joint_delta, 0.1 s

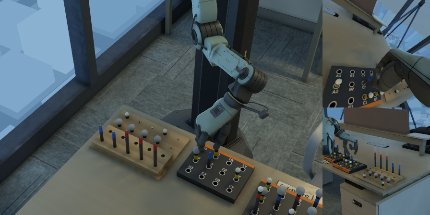R joints -68 16 90 -41 -98 74, 397 436 118, 7 -2 -100, 96 -25 7, 14, tips 20 32 148, 21 79 150, 8 53 84, -14 51 74. Torso joints 696. Camera 1146 1079 1204, -47 -56 -68, -76 64 0

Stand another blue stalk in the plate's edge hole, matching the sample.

R524492561500474447500t500500500i500500500m500501503r500499504
